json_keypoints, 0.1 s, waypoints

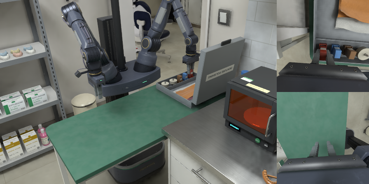R 379 -354 160, 0 0 -100, -100 -1 0, 27. L 303 356 58, 0 0 -100, 3 -100 0, 19. Base. Camera 1493 -766 804, -76 44 -48, 53 84 -6
{"right": {"points": [378.0, -353.9, 280.2, 402.1, -353.6, 160.3, 355.0, -353.9, 160.1]}, "left": {"points": [302.4, 355.9, 178.4, 303.4, 336.3, 58.4, 302.2, 375.6, 58.4]}, "base": [0.0, 0.0, 0.000]}

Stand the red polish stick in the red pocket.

{"left": {"points": [302.6, 356.7, 176.1, 302.5, 345.7, 56.1, 302.1, 365.7, 56.0]}, "base": [0.0, 0.7, 0.000]}
